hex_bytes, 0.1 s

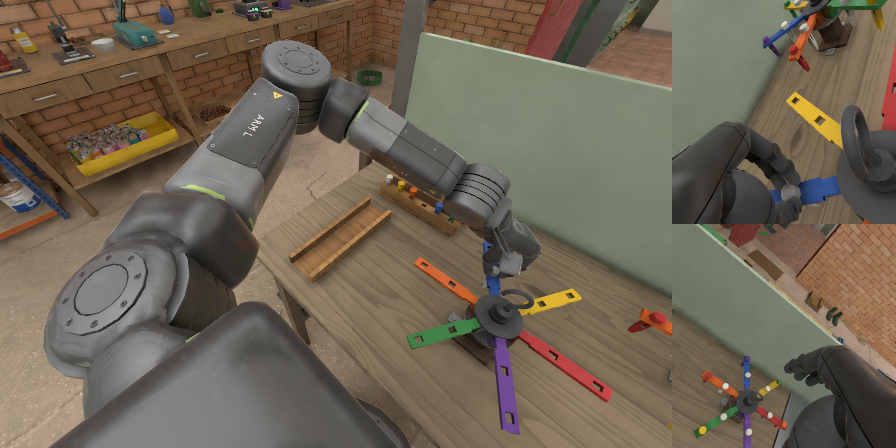R 494 79 11, 0 100 0, 71 0 71, 96, tips 15 -12 123, 21 106 124, 4 106 125, -13 107 122, -28 104 102. L 308 465 281, 3 100 2, -100 3 -3, 10, tips 15 -32 124, 24 -55 125, 6 -59 125, -10 -43 56, -21 -41 51. Base. Head 45 48. Camera 588, -1 75 66, 100 2 0

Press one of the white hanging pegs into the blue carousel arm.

8008008008008008000008008008008008008008008008008008008008008008007F78028567E282E801FFF800800800800800800800800800800800800800800800800800800800800
